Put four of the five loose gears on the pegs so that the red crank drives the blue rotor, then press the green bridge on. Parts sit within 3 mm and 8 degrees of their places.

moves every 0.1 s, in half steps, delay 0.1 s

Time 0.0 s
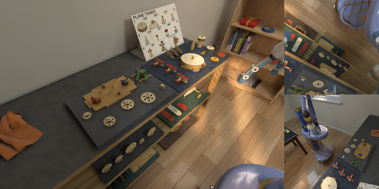C545 R602580343500600499433499425142t500418647i571541647m429541647e606504264

hold
B503500500
B510500500
B520500501
B531500501
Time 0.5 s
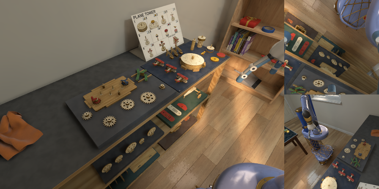C545 R601580345500600499433499425142t500418647i571541647m429541647e605504265

B538500501
B543500501
B545500501
B544500501
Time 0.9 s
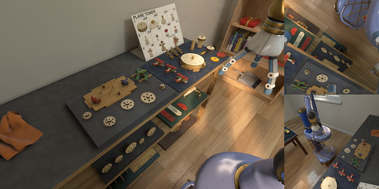C545 R588580356500600499434499425142t500418647i571541647m429541647e594504275

B541500501
B536500501
B527500501
B517500500
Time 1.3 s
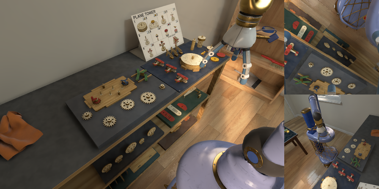C545 R575580367500600499434499425142t500418647i571541647m429541647e580504288

hold
hold
hold
hold
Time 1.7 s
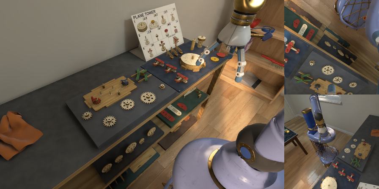C545 R574580368500600499434499425142t500418647i571541647m429541647e578504289

R481506500500502500500t500501500i499500500m501500500
R461512496500504500500t500507500i494497500m506497500
R432522493500506500500t500512500i490494500m510494500
R413528491500508500500t500511500i490494500m509494500
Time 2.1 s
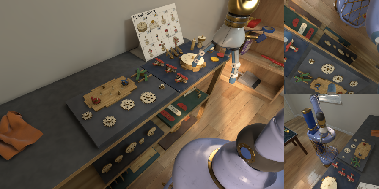C545 R566582368501600499432500427134t500425647i565538647m435538647e578503290

R398534491501510502500t500509499i491495499m509495499
R392534491501510502500t500506500i491495500m509495500
R389536490501510502500t500505500i491494500m510495500
R391536489499510503500t500505500i490494500m510494500
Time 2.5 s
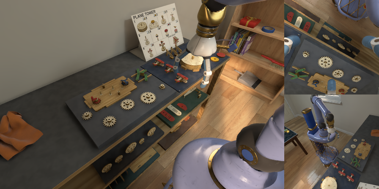C545 R545589366501600499427501432110t500435647i554531647m446531647e574503295

R389536488499510503500t500507500i490494500m510494500
R389534490501510502500t500508500i490494500m510494500
R389536490501510502500t500508500i490494500m510494500
R389536490501510504500t500508500i490494500m510494500
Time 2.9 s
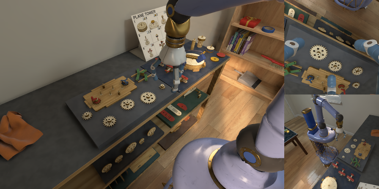C545 R522597365502600499422501437086t500444647i542524647m458524647e567504305

R389536490499510504500t500508500i490494500m510494500
R389534490499510503500t500509500i489494500m511494500
R389536490501510502500t500510500i489494500m511494500
R389536490501510502500t500512500i489494500m511494500
